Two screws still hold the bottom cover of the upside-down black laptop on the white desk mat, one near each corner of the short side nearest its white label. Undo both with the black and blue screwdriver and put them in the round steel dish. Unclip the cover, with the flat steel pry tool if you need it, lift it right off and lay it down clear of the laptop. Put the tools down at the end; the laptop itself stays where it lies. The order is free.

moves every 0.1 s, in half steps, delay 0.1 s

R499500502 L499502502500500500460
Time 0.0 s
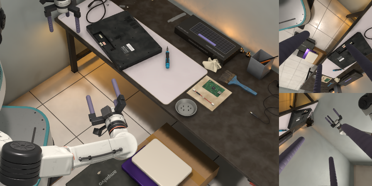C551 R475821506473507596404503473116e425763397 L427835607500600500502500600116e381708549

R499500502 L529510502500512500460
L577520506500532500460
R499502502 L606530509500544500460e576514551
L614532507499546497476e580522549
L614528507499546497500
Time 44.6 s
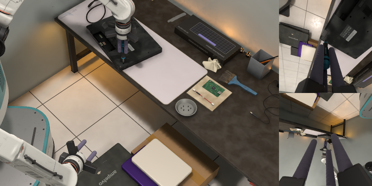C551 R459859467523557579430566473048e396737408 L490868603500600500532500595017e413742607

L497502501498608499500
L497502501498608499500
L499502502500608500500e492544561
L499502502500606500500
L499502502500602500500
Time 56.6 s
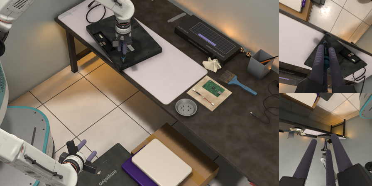C551 R459859467523557579430566473048e396737408 L490868603500600500405500533017e420738581

L497502501498608499500
L499502502500608500500
L499500502501608498500e487510568
L499500502498608499500
L497502501500608500500
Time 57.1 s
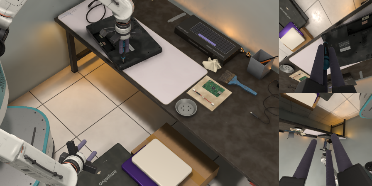C551 R459858467523557579430566473048e396737408 L490867603500600500480500598017e415740600

L499502502500608500500
L500502500500608500500
L499502502500608500500
L497502501498608499500e487536568
L497502501498608499500
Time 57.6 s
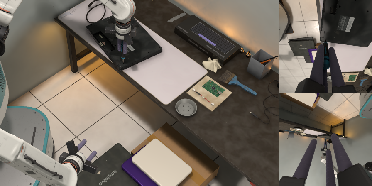C551 R459859467523557579430566473048e396737408 L490868603500600500574500567017e411746618

L499502502500608500500
L499502502500606500500e493544555
L497502501500602500500
L497502501498600499500
L500502500498580499500
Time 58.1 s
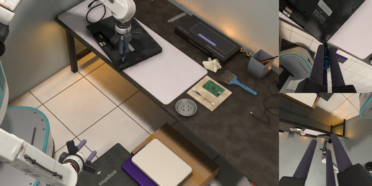C551 R459858467523557579430566473048e396737408 L490868603500600500599500483017e408755631

L499502502500540500500
hold
L498504499
L499506502e505510503
Le502510504
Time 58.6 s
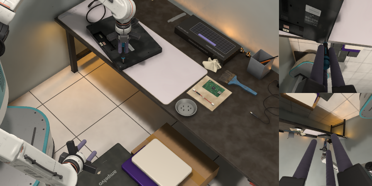C551 R459859467523557579430566473048e396737408 L490868603500600500590500457017e408759635

L499504502
hold
hold
hold
L499504502498458499500
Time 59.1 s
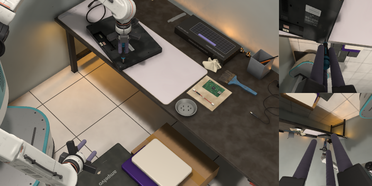C551 R459859467523557579430566473048e396737408 L490868603499600500590501457017e408761635

L497504501498416499500
L497504501500400500500
L497506501502396501500
L497506501502394501500e521464442
L497506501500392500500
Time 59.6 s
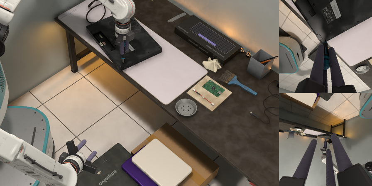C551 R459859467523557579430566473048e396737408 L490868603500600500594500535017e409752626

L499506502499392502500
L499506502499390502500
L497506501502390501500
L497506501502390501500
L497506501502392501500e524486432
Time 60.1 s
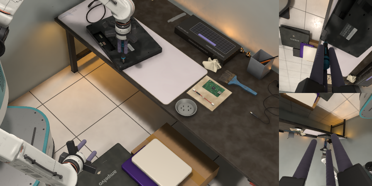C551 R459859467523557579430566473048e396737408 L490868603500600500507500600017e414741605

L497506501500390500500
L497506501500390500500
L499506502499390502500
L499506502501392503500
L497506501502392501500
